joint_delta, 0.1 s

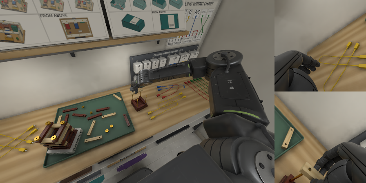R joints 108 53 -122 112 55 -51 70, 548 -213 118, 0 -1 -100, 100 8 0, 11, tips 13 28 104, 20 52 105, 6 52 105, -9 36 47, -18 35 43. L joints 36 116 -48 113 89 -39 28, 401 520 203, 0 0 -100, -97 -26 0, 81, tips 13 10 103, 18 -89 104, 3 -90 105, -11 -90 102, -24 -88 86. Torso joints 709. Base. Head -25 44. Camera 127 -34 563, 65 -30 -69, -42 -91 0

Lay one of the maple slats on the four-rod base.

R456492497487449518531489t503518493i498490496m499493497r500500500l500500500 Lt500500500 B500500500
